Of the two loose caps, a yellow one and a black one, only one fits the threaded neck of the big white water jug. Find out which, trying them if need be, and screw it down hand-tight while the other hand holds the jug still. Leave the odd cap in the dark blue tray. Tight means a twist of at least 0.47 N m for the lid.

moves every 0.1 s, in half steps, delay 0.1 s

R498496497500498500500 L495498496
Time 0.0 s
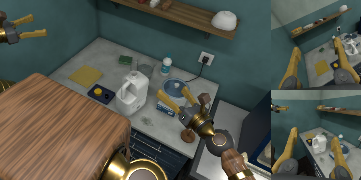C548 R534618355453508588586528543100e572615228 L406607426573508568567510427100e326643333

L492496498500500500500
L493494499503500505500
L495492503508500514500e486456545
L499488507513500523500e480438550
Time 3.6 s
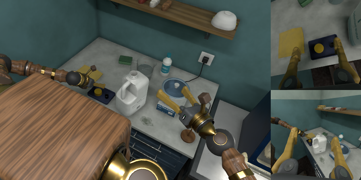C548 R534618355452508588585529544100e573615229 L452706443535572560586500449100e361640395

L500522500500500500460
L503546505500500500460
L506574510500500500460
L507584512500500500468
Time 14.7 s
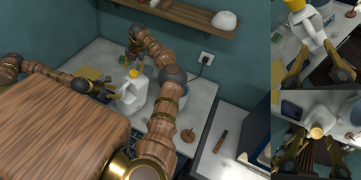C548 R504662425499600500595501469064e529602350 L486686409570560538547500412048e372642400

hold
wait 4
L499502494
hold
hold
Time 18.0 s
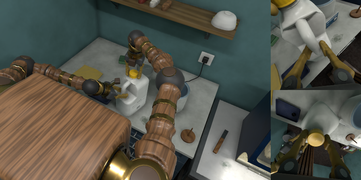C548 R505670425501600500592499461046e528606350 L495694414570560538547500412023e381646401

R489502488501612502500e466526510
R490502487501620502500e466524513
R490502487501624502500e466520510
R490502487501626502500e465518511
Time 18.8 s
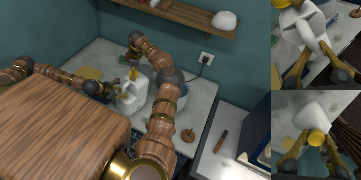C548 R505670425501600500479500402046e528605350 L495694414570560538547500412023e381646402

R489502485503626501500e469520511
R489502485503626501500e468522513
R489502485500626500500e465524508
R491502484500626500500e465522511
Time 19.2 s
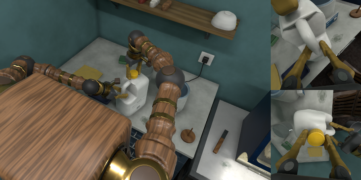C548 R505671425500600500417500444046e528604350 L495694414570560538547500412023e381646401

R489502485500626500500e463524512
R489502485500626500500e465526511
R489502485500626500500
R488502484500624500500
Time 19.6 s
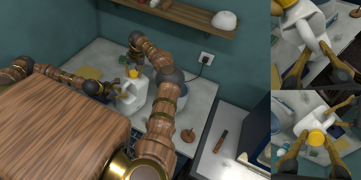C548 R505671425500600500401500517046e528604350 L495694414570560538547500412023e381646401

R488502484499622498500
R488502484500622500500e466526513
R488502484500624500500e467530512
R488502484500622500500
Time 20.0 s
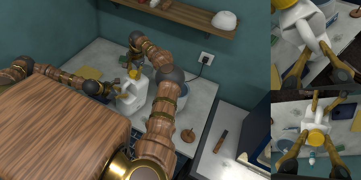C548 R505671425500600500441500581046e527602350 L495694414570560538547500412023e381646402

R488502484498616501500
R489502485498604501500
R488502486498590501500
R488502486500576500500
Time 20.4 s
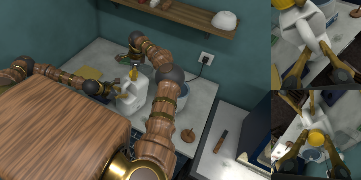C548 R505671425500600500508500600047e527601350 L495694414570560538547500412023e381646402

R488502486500558500500e470534512
R488502486500542500500
R489502485500526500500
R491502484500514500500
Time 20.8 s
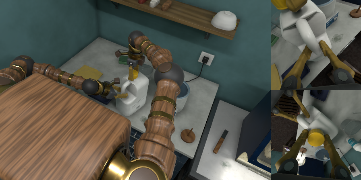C548 R505671425500600500544500590046e526601350 L495694414570560538547500412023e381645401

hold
hold
hold
L498496497
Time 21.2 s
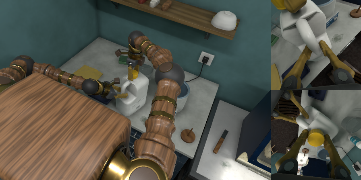C548 R505671425500600500548500588046e527601350 L495694414570560538547500412023e381645401

hold
hold
R491502484
R491502484499502498522 L500496496502500499521
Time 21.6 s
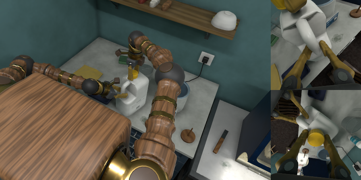C548 R505671425500600500548500588046e527601350 L495694415570560537547500412023e381645402

hold
hold
hold
hold
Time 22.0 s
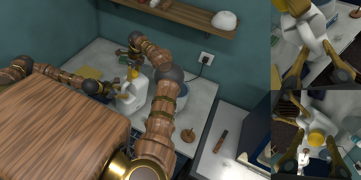C548 R505671425500600500550500587068e526601350 L495693415571560538547500412044e381645401

hold
R492494486 L493498492
R494474485502494499500 L485492486498500501500
R497454490511486499500 L475482480
R501446493526468497500 L462470473
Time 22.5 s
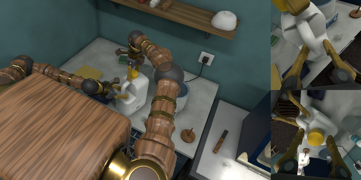C548 R505670425500600501550499587068e526600350 L494693414571560538547500412044e380645401

R500446491539450496500 L453462469501500502500
R502446487552436494500e582466458 L439456473
R505442484559426494500e596474446 L426456480
R505442476561422493500e601486435 L418460489
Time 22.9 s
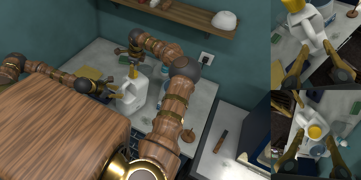C548 R505661425500598521526480594068e537589344 L486687410570560538547500412044e373641401

R505444468561422493500e599500432 L419466495
R502454467553434495500 L430472498
R501466469542448497500 L446480498
R500480479526466497500 L467488498
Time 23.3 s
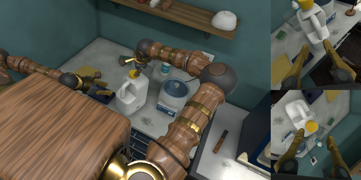C548 R507651421487584552483447583068e555584330 L473680409570560538547500412044e359633397

hold
hold
hold
R497498495
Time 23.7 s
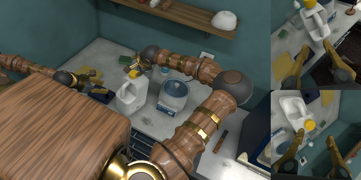C548 R507649419480578559470438572068e561584325 L469679410570560538547500412044e355631395

hold
hold
hold
hold
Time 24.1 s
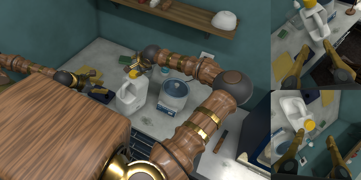C548 R507649419479578559470438573068e561584325 L469679409570560538547500412044e355631395

hold
hold
hold
hold
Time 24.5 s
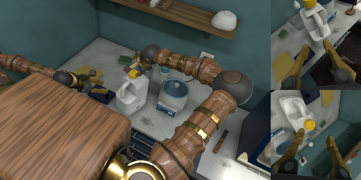C548 R507649419480578559470438573068e561584325 L469679409570560538547500412044e355631395

hold
hold
hold
hold
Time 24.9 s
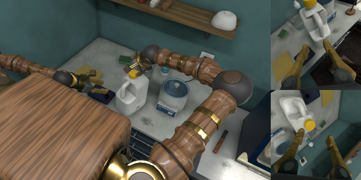C548 R507649419480578559470438573068e561584325 L469679410570560538547500412044e355631395

done
